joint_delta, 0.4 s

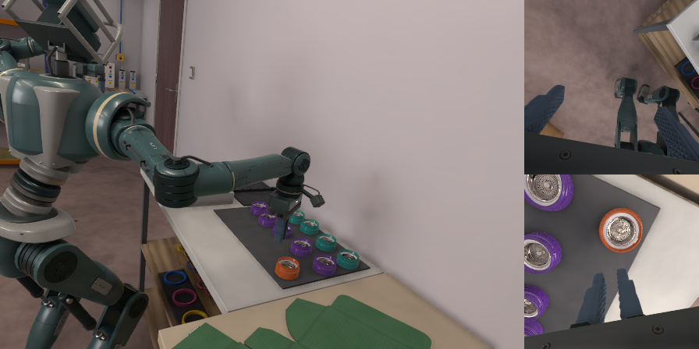R joints 105 121 -96 95 -97 98 -117, 170 -655 89, 0 0 -100, -100 -1 0, 15. L joints 140 64 -110 111 119 -107 47, 359 302 301, 0 0 -100, 0 -100 0, 110. Torso joints 316. Base. Camera -597 -900 499, 88 37 -30, 43 -89 15

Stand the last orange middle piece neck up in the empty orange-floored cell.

R497505487432489474428500 L500500500501499501500500 B500500500
